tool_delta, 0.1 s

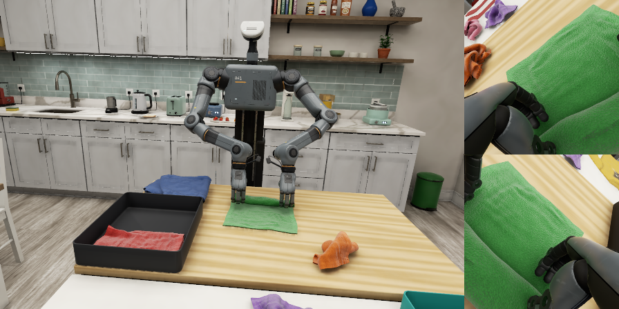R 60 564 1232, 2 94 33, -7 33 -94, 30, tips 16 24 124, 26 70 124, 6 70 125, -15 70 121. L 249 563 1203, 4 95 31, 6 -31 95, 31, tips 17 -23 123, 26 -70 125, 6 -70 125, -15 -71 121. Base. Camera 1388, 1 28 96, 100 -3 0

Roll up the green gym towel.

R500502499494500500508t500495500i500504500m500504500r500504500 L501498499506500500507t500504500i500496500m500496500r500496500
